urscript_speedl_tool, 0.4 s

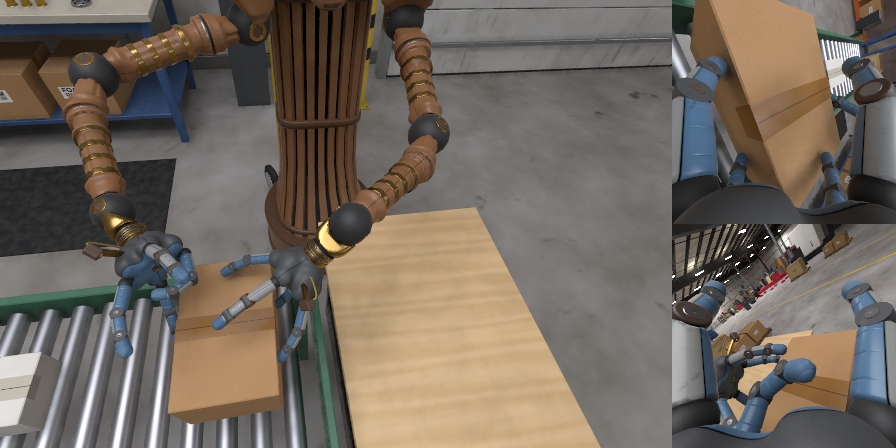R -231 603 258, 70 5 -71, -16 98 -8, 195, tips 0 -110 179, 110 0 179, 20 158 142, 26 0 114. L -134 713 303, -68 62 -39, -39 -76 -52, 195, tips 0 110 179, 108 1 179, -2 -110 178, -110 0 179. Camera 958, 4 79 61, 100 -5 0

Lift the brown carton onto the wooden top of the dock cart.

speedl(in_tool([-0.048, -0.068, 0.037, 0.00, 0.00, 0.00]), a=5) # right
rq_move(0) # right
set_thumb([0.000, 0.000, 0.000]) # right
set_index([0.000, 0.000, 0.000]) # right
set_middle([0.000, -0.003, 0.003]) # right
set_ring([0.000, 0.000, 0.000]) # right
speedl(in_tool([0.010, 0.032, -0.081, 0.00, 0.00, 0.00]), a=5) # left
rq_move(13) # left
set_thumb([0.000, 0.000, 0.000]) # left
set_index([0.000, 0.000, 0.000]) # left
set_middle([0.006, 0.003, 0.001]) # left
set_ring([0.000, 0.000, 0.000]) # left
